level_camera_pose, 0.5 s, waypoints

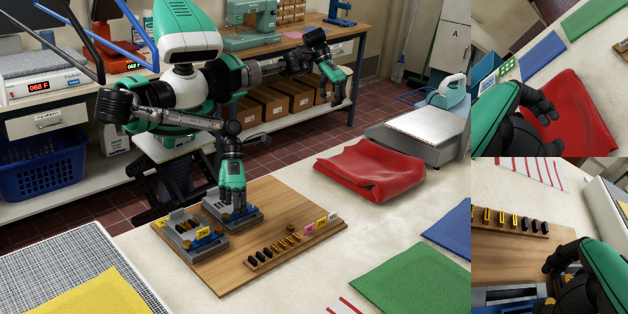R 21 776 1082, 0 100 1, 8 1 -100, 38, tips 14 20 125, 24 73 126, 6 73 125, -10 40 66, -22 40 59. L 333 607 1465, 1 100 -1, -67 1 74, 24, tips 15 -28 124, 24 -66 125, 7 -66 125, -10 -40 66, -22 -39 60. Base. Camera 870, 1 49 87, 100 -2 0
R505694521500600501508501400038t500500500i500500500m500500500r500500500l500500500 L583652616501600499433501574024t500500500i500500500m500500500r500500500l500500500 B500500500

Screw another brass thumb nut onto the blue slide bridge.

R522694520500600502582501442038 Li500499500
